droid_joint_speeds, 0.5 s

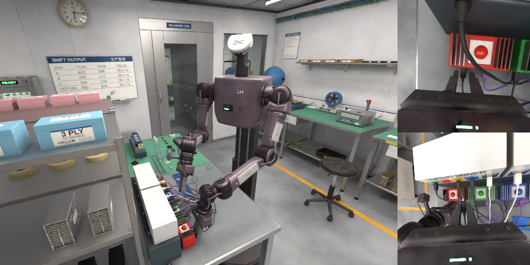R joints 4 4 -20 105 -16 -83 66, 517 -76 205, 41 10 -91, -42 -86 -28, 12. L joints 23 0 -26 57 -23 -61 18, 561 39 33, 23 -12 -97, -49 -87 0, 26. Torso joints 922. Base. Camera 1085 433 790, -76 -54 -36, -57 82 -2

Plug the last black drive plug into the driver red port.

[0.00, 0.00, 0.00, 0.00, 0.00, 0.00, 0.00, 1.00, -0.10, 0.03, 0.09, 0.27, -0.10, -0.18, 0.04, 0.76, 0.000, 0.000, 0.000, 0.000]
